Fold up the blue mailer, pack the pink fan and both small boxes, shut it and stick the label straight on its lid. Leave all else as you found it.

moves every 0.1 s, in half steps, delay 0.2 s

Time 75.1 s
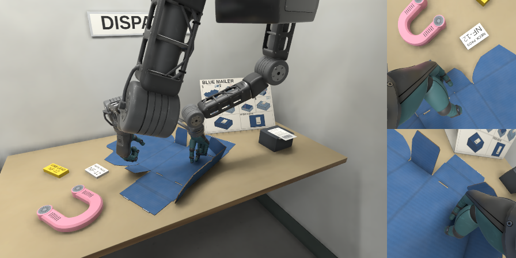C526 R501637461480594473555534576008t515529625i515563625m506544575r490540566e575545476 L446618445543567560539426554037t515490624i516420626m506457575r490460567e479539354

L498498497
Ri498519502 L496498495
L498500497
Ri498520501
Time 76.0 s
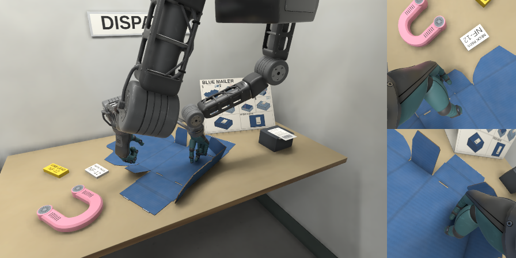C526 R501637461480594473555534576009t515529625i515563625m506544575r490540566e575545476 L445617443543567560539426554040t515491624i515416626m506457575r490460567e478539353

Ri498520502 L475542464e490494493
Ri498520502 L479558469e490498503
Ri498521502 L484558479
L507542510
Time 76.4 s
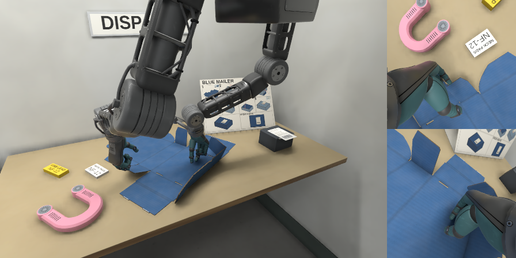C526 R501637461480594473555534576009t515529625i515564625m506544575r490540566e575545476 L440625436544567560539426554040t515491624i515416626m506457575r490460567e476538351

L528518537
L529480541
L521448531
L523440533
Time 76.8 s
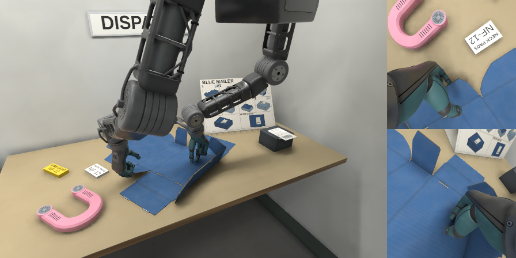C526 R501637461480594473555534576009t515529625i515564625m506544575r490540566e575545476 L444628441544567560539426554040t515491624i515416626m506457575r490460567e478540356

L530450543
L537464552497510502500
L541478554494520505500
L542492556492528506500i500502499
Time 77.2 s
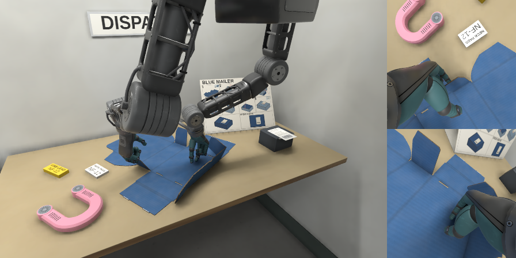C526 R501637461480594473555534576009t515529625i515564625m506544575r490540566e575545476 L451617451545569557543427554040t515491624i515415626m506457575r490460567e479540357

Ri498521502 L543504553492534509500e486502551
L540516550492536509500e486500554
L537528545492536509500e491500557
L535540539493536510500
